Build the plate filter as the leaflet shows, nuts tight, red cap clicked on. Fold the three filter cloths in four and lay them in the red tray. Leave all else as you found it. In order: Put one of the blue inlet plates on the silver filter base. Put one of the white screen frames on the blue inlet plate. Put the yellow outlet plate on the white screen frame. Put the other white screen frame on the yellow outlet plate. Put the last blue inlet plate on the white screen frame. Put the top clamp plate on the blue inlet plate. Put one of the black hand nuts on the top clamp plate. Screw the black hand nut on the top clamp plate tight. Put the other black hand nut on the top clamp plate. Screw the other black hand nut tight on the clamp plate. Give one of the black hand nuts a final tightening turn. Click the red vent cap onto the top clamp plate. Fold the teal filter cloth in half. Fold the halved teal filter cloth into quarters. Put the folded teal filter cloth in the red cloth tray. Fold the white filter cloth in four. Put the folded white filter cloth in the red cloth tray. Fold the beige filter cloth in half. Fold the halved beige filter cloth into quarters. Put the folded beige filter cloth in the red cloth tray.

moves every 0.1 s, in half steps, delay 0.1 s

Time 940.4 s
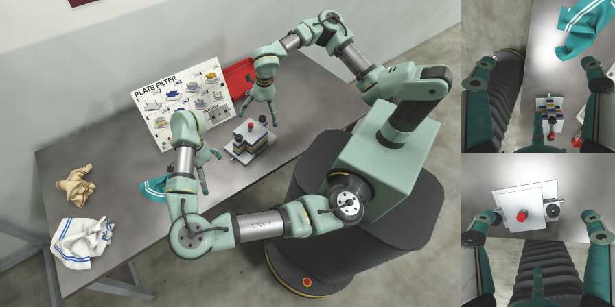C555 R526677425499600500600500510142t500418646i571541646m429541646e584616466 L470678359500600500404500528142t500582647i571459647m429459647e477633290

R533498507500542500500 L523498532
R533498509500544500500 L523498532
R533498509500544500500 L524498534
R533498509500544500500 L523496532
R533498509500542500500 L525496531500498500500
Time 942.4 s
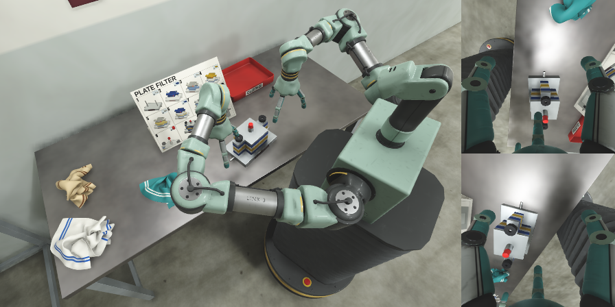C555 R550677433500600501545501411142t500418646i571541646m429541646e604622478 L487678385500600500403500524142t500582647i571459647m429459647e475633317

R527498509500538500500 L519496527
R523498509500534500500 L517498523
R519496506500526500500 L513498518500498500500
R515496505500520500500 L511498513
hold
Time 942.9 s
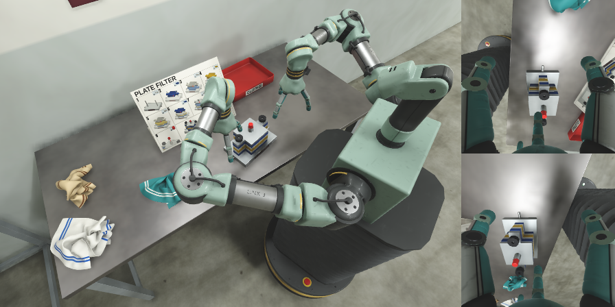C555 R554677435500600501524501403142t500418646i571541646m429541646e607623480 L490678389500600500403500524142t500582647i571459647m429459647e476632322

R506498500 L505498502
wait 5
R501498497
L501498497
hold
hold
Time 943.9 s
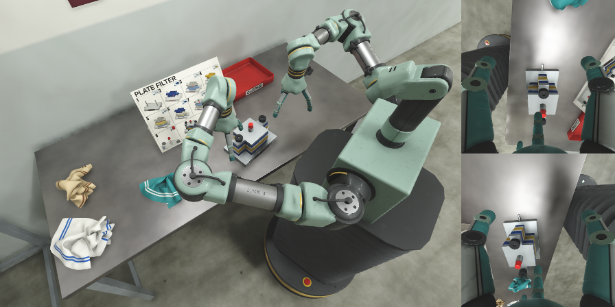C555 R555677435500600501520501402142t500418646i571541646m429541646e608623480 L490678391500600500403500524142t500582647i571459647m429459647e476632323

R501498497
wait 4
B500501500
B501506498
B503513496
B504521493
B506528491
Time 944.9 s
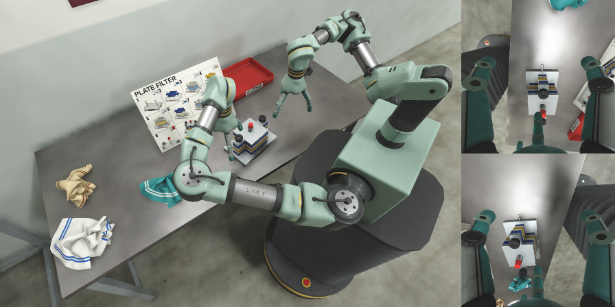C555 R554677434500600500519500402142t500418646i571541646m429541646e606623477 L489677390499600500403499524142t500582647i571459647m429459647e472632322

R495496493 B507536489
B509542487
B510549485
B512554483
B512559482
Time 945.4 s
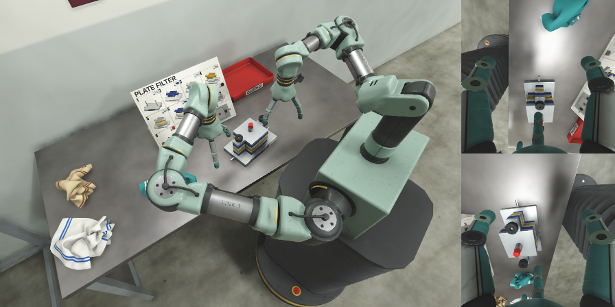C555 R541677423500600501515500401142t500418646i571541646m429541646e594623463 L474678382500600500404500529142t500582647i571459647m429459647e454632314

B513563480
L500498496 B514568479
B516571478
R499498496 B516573477
B516575477
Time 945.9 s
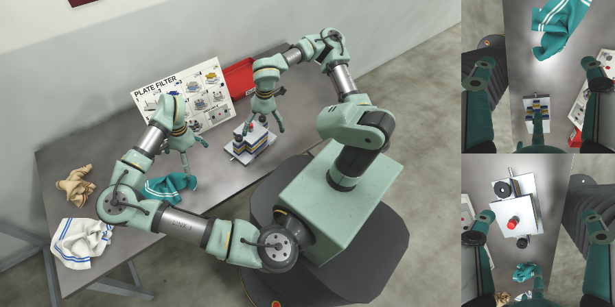C555 R523677408500600501508501400142t500418646i571541646m429541646e580623447 L453678371500600500406500535142t500582647i571459647m429459647e431632306

B516576476
B517575477
B517574477
B516573477
B515570478
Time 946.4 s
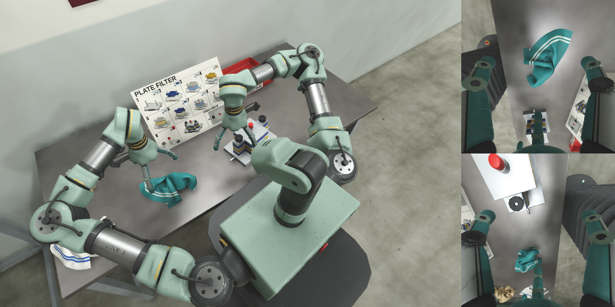C555 R497677391500600501500501400142t500418646i571541646m429541646e558623425 L425678360500600500409500542142t500582647i571459647m429459647e398632297

B514567479
B513563481
B512559481
B511553483
B510547485
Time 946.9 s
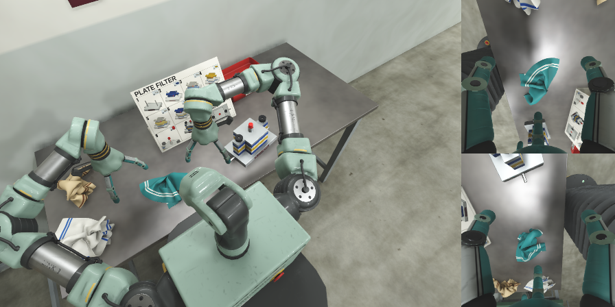C555 R472677377500600501492501400142t500418646i571541646m429541646e534623405 L398678352500600500413500549142t500582647i571459647m429459647e363632291

B509540488
B507534489
B506527491
B504520494
B502512497
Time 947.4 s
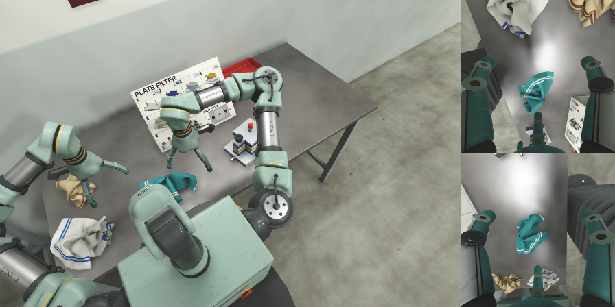C555 R459677371501600501488501401142t500418646i571541646m429541646e523623397 L384678349500600500415500553142t500582647i571459647m429459647e349632289

hold
hold
hold
hold
hold
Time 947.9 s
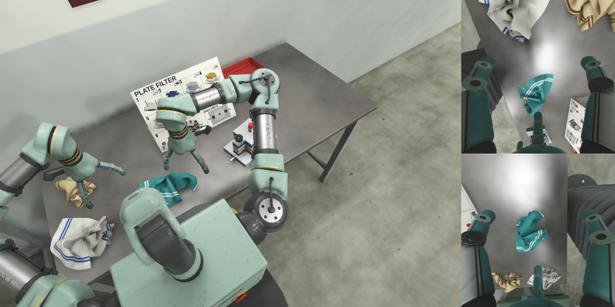C555 R458677370500600501488501401142t500418646i571541646m429541646e522623397 L383677348500600500415500553142t500582647i571459647m429459647e348632289

hold
hold
hold
hold
hold
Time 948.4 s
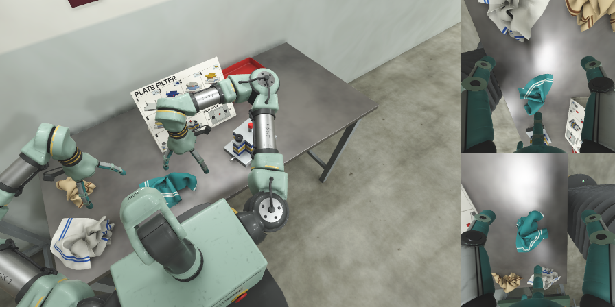C555 R458677370500600501488501401142t500418646i571541646m429541646e522623397 L382678348500600500415500553142t500582647i571459647m429459647e348632289

hold
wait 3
R497498499500494500500t500506500i495497500m505497500 L497498493
R492498501500488500500t500513500i489494500m511494500 L495498487
R484500504500480500500t500512500i489494500m511494500 L488498479
R476500505500472500500t500510500i490494500m510494500 L485498472
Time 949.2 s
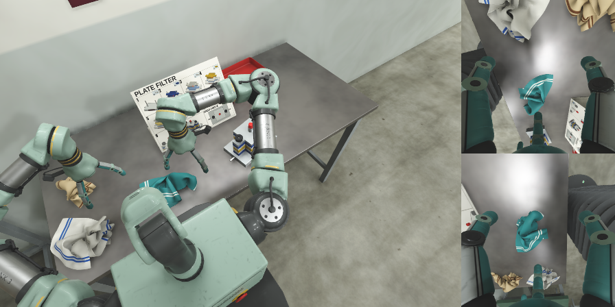C555 R457677371500600500491500400131t500427646i564537647m436536647e521623397 L382678347500600500415500553142t500582647i571459647m429459647e347633288

R468502506500464500500t500506500i490494500m511494500 L480498465
R462504506500460500500t500504500i490494500m511494500 L479498461
R457506506500456500500t500504500i490494500m511494500 L480498458
R457510506500456500500t500506500i490494500m511494500 L480498458
R455512504501456502500t500508500i490494500m511494500 L482500458
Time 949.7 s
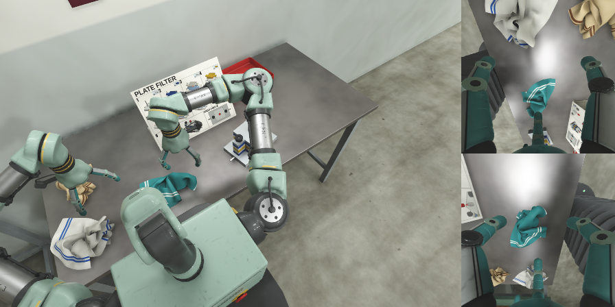C555 R450678372501600500516500401101t500437647i549528647m452528647e515622396 L378678341500600500415500553142t500582647i571459647m429459647e344633280

R454514503501456502500t500509500i490494500m510494500 L484500459
R449516502501456502500t500509500i490494500m510494500 L487500460
R449518502500456500500t500509500i490494500m510494500 L490500461
R447520501500456500500t500509500i489494500m510494500 L491500460
R447522501500456500500t500512500i490494500m506497500 L492500462
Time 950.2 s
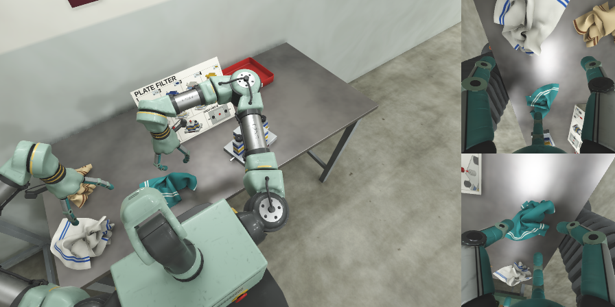C555 R440682373500600500544500410070t500450647i535520647m467519647e506623395 L375678333500600500415500553142t500582647i571459647m429459647e341634272

R446524499500456500500t500512500i495497500m504497500 L495500464
R445526497501456502500t500512500i496498500m503498500 L497500463
R444528498501454502500t500505500m501499500 L499502464
R444530498501454502500t500507498i487493496m512493496 L499502464
R442532499500456500500t500503500i499500500m501499500 L502502465
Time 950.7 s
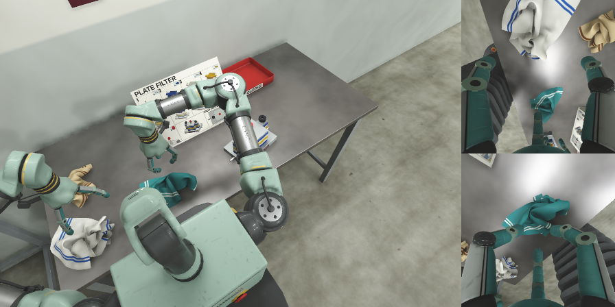C555 R429687373500600500569500428049t500465647i526515647m473515647e495625394 L373679326500600500415500553142t500582647i571459647m429459647e340635266

R441534497500456500500t500508498i491495497m509495497 L504502466
R436538494500456500500t500517495i484490492m518490492 L506502466
R433546493501456502500t500501500i501500500m500501500 L507504467
R426562490501456502500t500496502i509505503m491505503 L509506469500496500500
R421576489501456502500 L511508468500494500500
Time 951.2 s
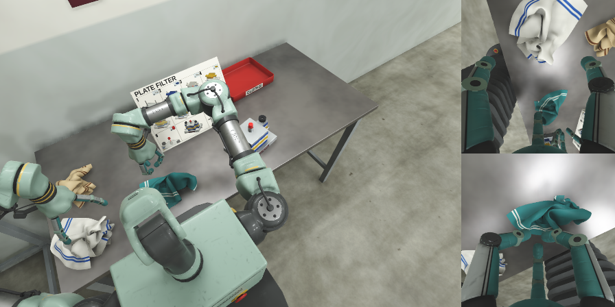C555 R416695372501600500588500452022t500476644i514508643m486509642e482629390 L373680320500600500415500553142t500582647i571459647m429459647e339636260

R426590490501456502500 L514512469500490500500
R437596492501458502500m497502501 L514516469500490500500
R457594493501468502500 L515518473500490500500
R473584497501480502500 L515516477500492500500
R489568498 L514512482500494500500
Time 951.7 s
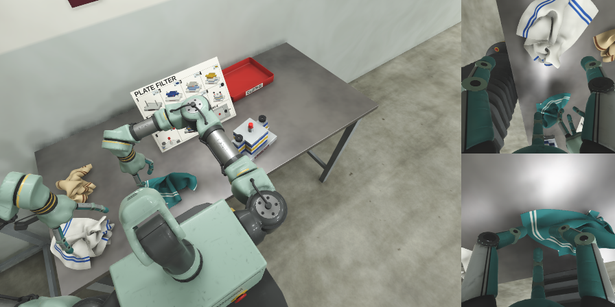C555 R404711371500600500597500475043t500470646i525514646m474515646e471639386 L375683314500600500412500548142t500582647i571459647m429459647e338638257

R496550500 L512508487500496500500
R500530500
R502514499 L505502496500498500500
hold
hold
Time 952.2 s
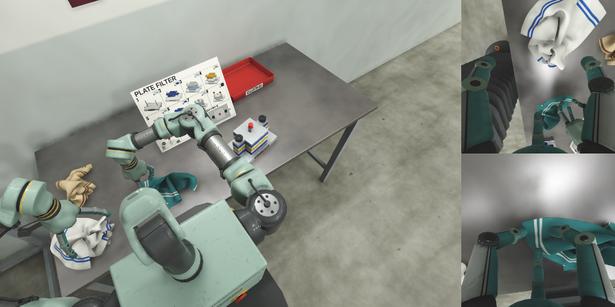C555 R402721371500600500598500479043t500470646i525514646m474515647e469646385 L377685312500600500411500545142t500582647i571459647m429459647e338640256

hold
R504498499
hold
hold
R504498500 L504496500
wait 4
R504502499
R504506499
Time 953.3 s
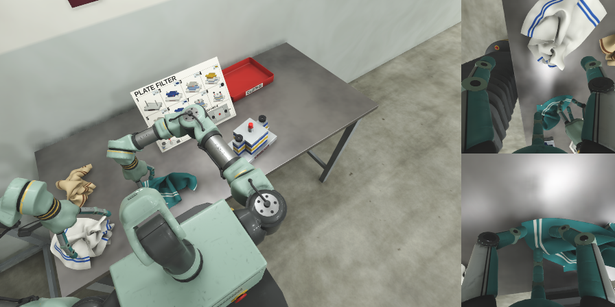C555 R402722371500600500598500479043t500470646i525514646m474515647e469646385 L377685312500600500411500545142t500582647i571459647m429459647e338640256

R504510499
R504512499
R504512499
R504514499
R504514499
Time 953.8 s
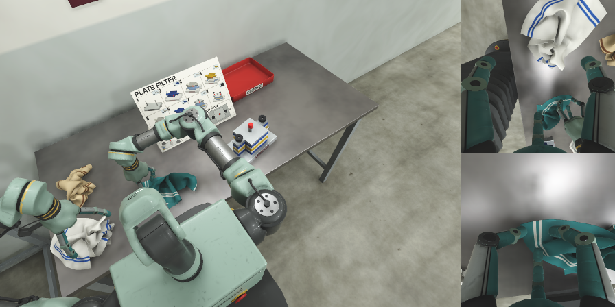C555 R402724371500600500598500479043t500470646i525514646m474515647e469648385 L377685312500600500411500545142t500582647i571459647m429459647e338640256

R504514499
R502512499
R502512499
hold
R504496499
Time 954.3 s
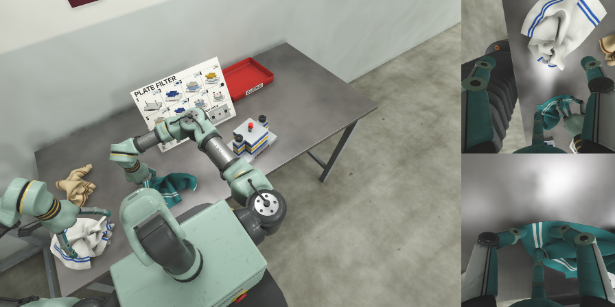C555 R402726371500600500598500479043t500471646i525515646m475515646e469649385 L377685312500600500411500545142t500582647i571459647m429459647e338640256

Ri501501501
hold
hold
hold
Ri501501500
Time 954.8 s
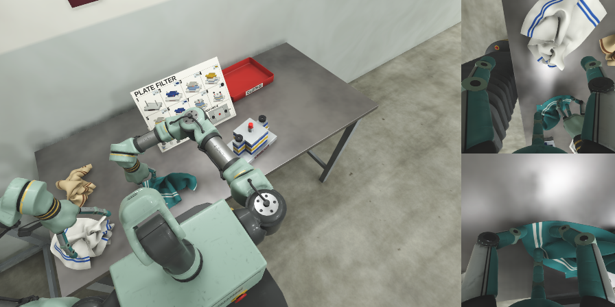C555 R402726371500600500598500479044t500470646i526515647m474515646e469649385 L377685312500600500411500545142t500582647i571459647m429459647e338640256

R502498499i501501500
hold
Ri501500500
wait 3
R504502499i500499500
R504504499
R504506499
R503508501
R503506501
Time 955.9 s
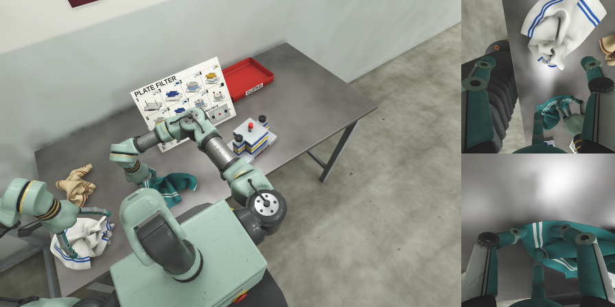C555 R402726371500600500598500479044t500470646i526515646m475515646e469649385 L377685312500600500411500545142t500582647i571459647m429459647e338640256

hold
Ri500500501
R502504499m499500501
Rt500499501
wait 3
Rt500503500i497498501m502498501
Rt500506500i496498500m504497500
R504504500i495497500
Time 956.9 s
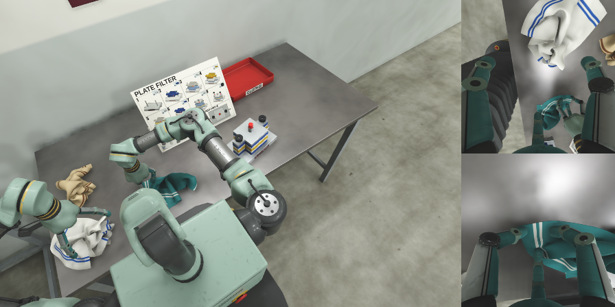C555 R402726371500600500598500479039t500473647i524514647m476514647e469649385 L377685312500600500411500545142t500582647i571459647m429459647e338640256

Rt500506500i495497500m504497500
Rt500505500m504498500
Rt500505500i496498500m504498500
Rt500505500i496498500m504498500
Rt500505500i496498500m504498500
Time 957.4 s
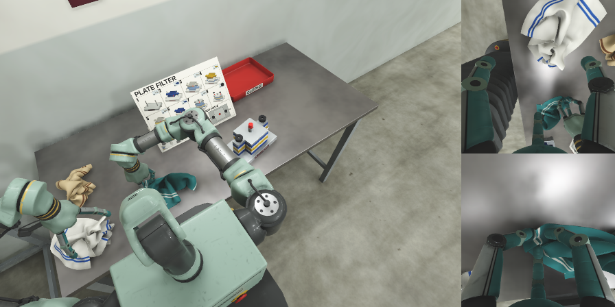C555 R402726371500600500598500479024t500482646i517510646m482510646e469649385 L377685312500600500411500545142t500582647i571459647m429459647e338640256

Rt500505500i496498500
R504504499t500504500i497498500m503498500
Rt500504500i497498500m503498500
Rt500504501i497498501m503498501
R504504499t500504501i497498501m503498501
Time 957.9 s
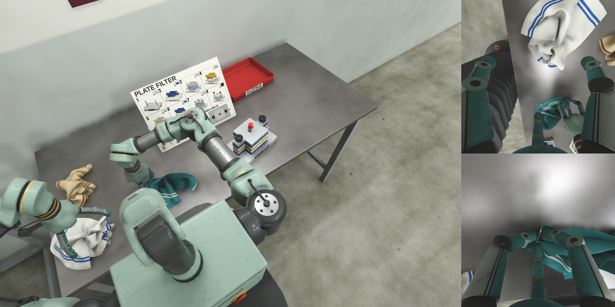C555 R402726371500600500598501479011t500489646i512507646m487508646e469649385 L377685312500600500411500545142t500582647i571459647m429459647e338640256

Rt500504501i497498501m503498501
Rt500505500i496497500m504498500
Rt500506500i495497500m505497500
Rt500501499i499499499m505497499
Rm506496499
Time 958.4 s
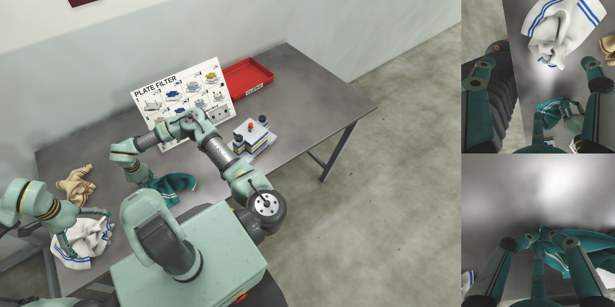C555 R402726371499600500598501479006t500492648i510507648m490506648e469649385 L377685312500600500411500545142t500582647i571459647m429459647e338640256

Rt500505498i496496498m504497498
Rt500510497i491494496m507496496
Rt500513494i487492493m511494493
R504508500499500498500t500513494i486491493m512493493
hold
Ri487491493
hold
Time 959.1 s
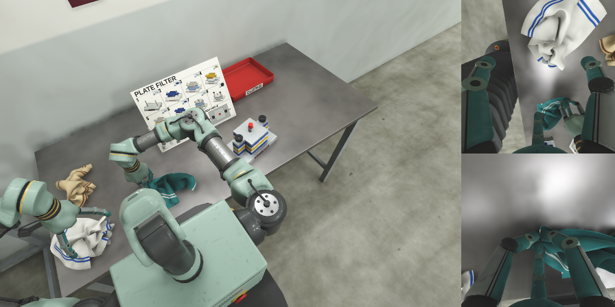C555 R402726371500600500598500479004t500493648i509507648m491507647e469649385 L377685312500600500411500545142t500582647i571459647m429459647e338640256

hold
Rt500520488i477485484m522486484
Rt500530479i466479470m533480471
R506500498t500534474i463476463m536477464
R506490498500502500500m536477464
R506474500500506500500
R504456500500510500500i463477463
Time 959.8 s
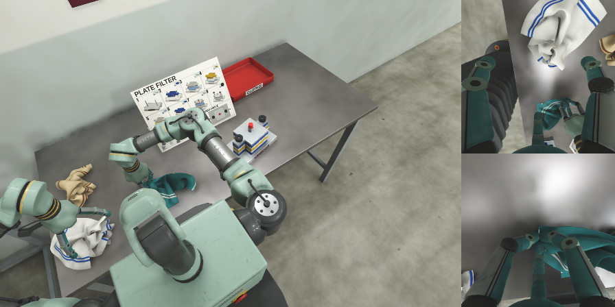C555 R402726371500600500598500479002t500494648i508507647m492506647e469648385 L377685312500600500411500545142t500582647i571459647m429459647e338640256

R509438501500520500500m536478464
R517430500500528500500
R530426501500536500500
R543428505497540499500
R555430509498542501500
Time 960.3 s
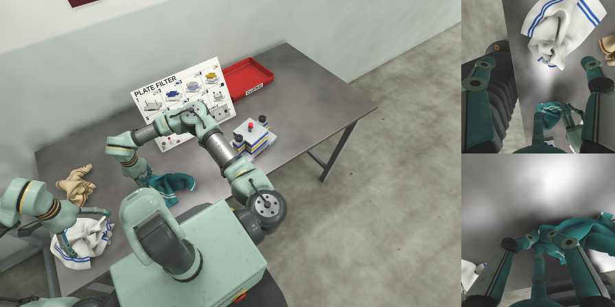C555 R404714371500600500593500464002t500494648i508507647m492506646e473640387 L377685312500600500411500545142t500582647i571459647m429459647e338640256

R566436511500544500500
R570444510500544500500
R570452510500544500500
R566462511499542498500
R564468510499542498500
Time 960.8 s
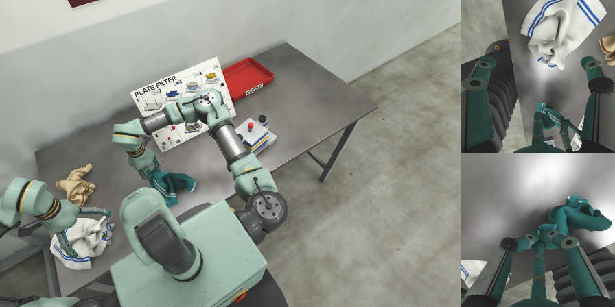C555 R415704373500600500581500441002t500494648i508506647m493507646e483635391 L377685312500600500411500545142t500582647i571459647m429459647e338640256

R560472511499542498500
R559476510500544500500
R559478510500544500500
R559480510500542500500
R559480510500542500500
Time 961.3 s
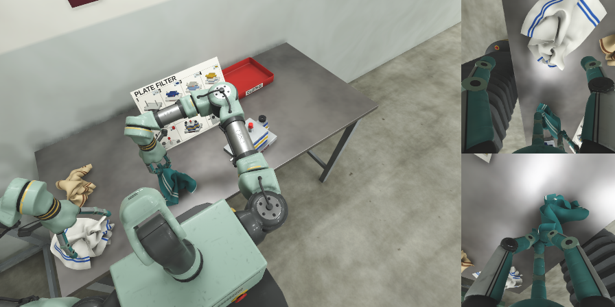C555 R426699375500600500560500420002t500494648i509506647m493507646e494632395 L377685312500600500411500545142t500582647i571459647m429459647e338640256

R560480511500542500500
R560482511500542500500
R560484511500544500500
R562486511499544498500
R560486511500544500500
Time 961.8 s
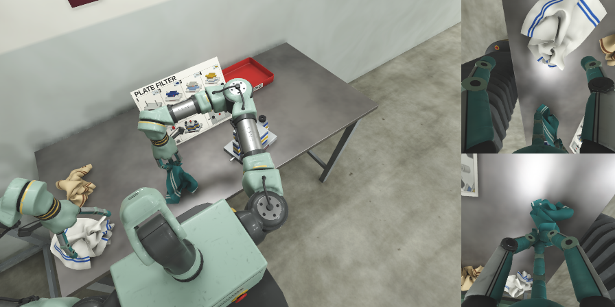C555 R438695378500600500535500406002t500494648i509506647m493507646e505632398 L377685312500600500411500545142t500582647i571459647m429459647e338640256

R562486511500542500500
R562488511500542500500
R562490511499542498500
R560492511499542498500
R557494510500540500500
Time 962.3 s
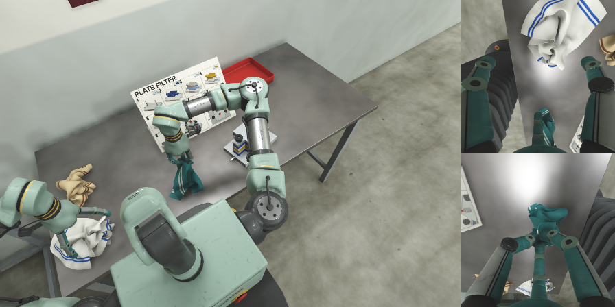C555 R449693380500600500507500400002t500494648i509505647m493507646e517632399 L377685312500600500411500545142t500582647i571459647m429459647e338640256

R551494511500536500500
R543496507500530500500
R534496506500524500500
R523498504
R513498501500508500500
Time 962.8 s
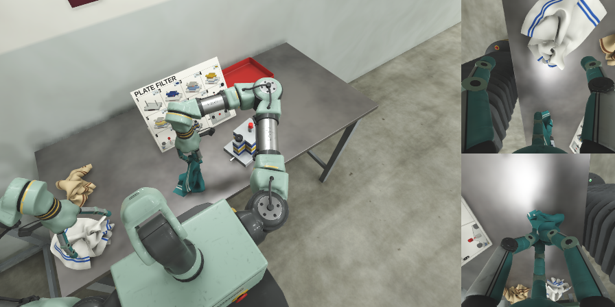C555 R459693382500600500482500402002t500494648i509505647m494507646e528633399 L377685312500600500411500545142t500582647i571459647m429459647e338640256

hold
hold
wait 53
Lt500499500i499501500m501501500
R502498499499500503500 L508498505500506500500t500491500i492505500m508505500
L516500513500512500500t500488500i490506500m510506500
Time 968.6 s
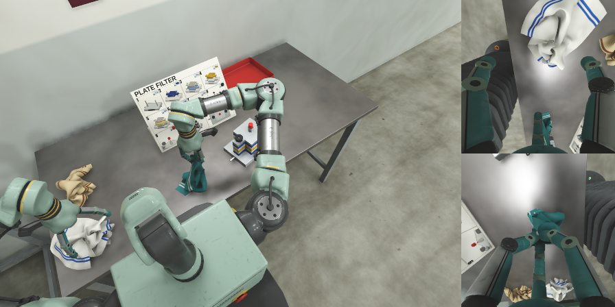C555 R460693382500600500480500402002t500494648i510505647m494507646e529633399 L377685312500600500411500545142t500580647i569461647m431461647e338640256

R502498499498500505500 L528502524500520500500t500489500i490506500m510505500
R504498500496500506500 L536506533500528500500t500492500i491505500m509505500
R504500500495500508500 L545508541500536500500t500494500i490505500m510505500
R504500500493500509500 L549510545500540500500t500495500i490505500m510506500
R504500500493500511500 L552510547500542500500t500495500i490505500m509506500
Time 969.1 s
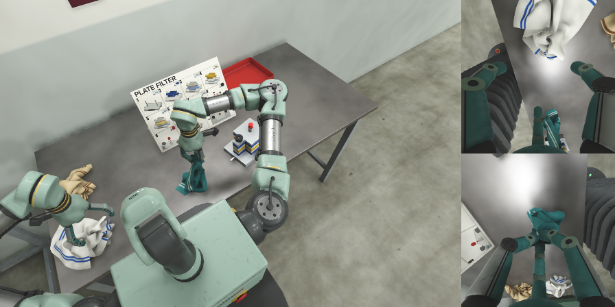C555 R460693383496600497480496402002t500494648i510505647m494507646e532635399 L383687319500600500421500561109t500565647i553469647m447469647e339640266

R504500500493500511500 L552510547500544500500t500493500i490506500m510506500
R504500500493500511500 L552512547500544500500t500492500i490506500m510506500
R504500500493500511500 L552512547500544500500t500492500i490506500m510506500
R504498500493502509500 L551514545502544499500t500492500i490506500m510506500
R504500500495502508500 L551514543502544499500t500492500i490506500m511506500
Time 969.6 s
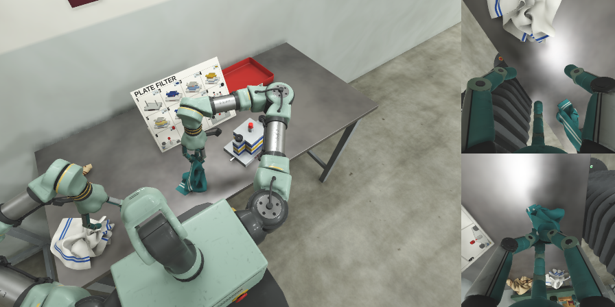C555 R460693383488599492480490402002t500494647i510505647m494507646e537638398 L393689328500600499442500582079t500554647i538478647m461478647e343640281

R504500500495500508500 L549516544502544499500t500491500i490506500m511506500
R504500500495500510500 L548516542500544500500t500489500i490506500m510505500
R504500500493500511500 L547518540500544500500t500488500i495503500m505503500
R504500500493500511500 L547518538500544500500t500488500i496502500m503502500
R504500500493500509500 L546518536502544499500t500494499i498501499m502501499
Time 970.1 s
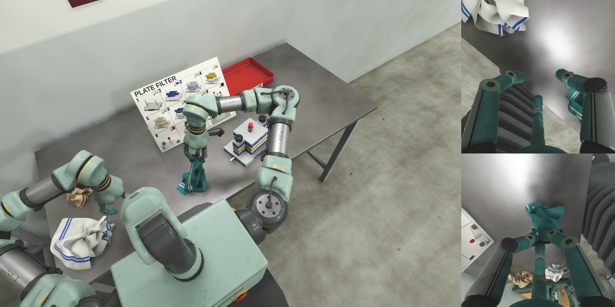C555 R461694384483598489481486403002t500494647i510505647m494507646e540641398 L402693336500600500466500594053t500539647i527484647m473484647e347640291

R504498500493500511500 L546518536502544499500t500492498i488507496m512507496
R504498499493500509500 L545518534502544499500t500496500i499501500m501500500
R504500499493500511500 L545518534500546500500t500493499i493504498m507504498
R504500499493500509500 L544520532500546500500t500484495i485509493m515509493
R503500501495500510500 L544522532500544500500t500499500i504498501m496498501
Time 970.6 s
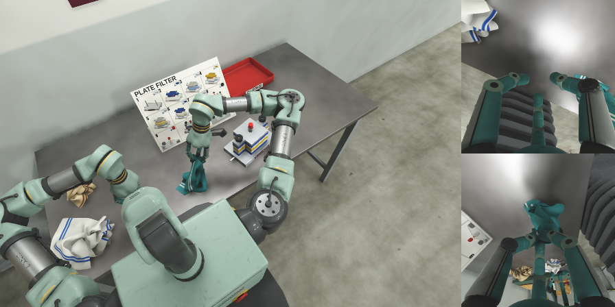C555 R462694384476596484482479404002t500494647i510505647m494507646e546644397 L411697344500600500499500600029t500526645i518490644m482490644e355640303

R502500499493500509500 L544524530502544499500t500504502
R502500499493500511500 L541524529502544499500
R504500499493502511500 L541526529502544499500
R504500499495502510500 L541526529500544500500t500501500
R504500499495500508500 L540528527500544500500
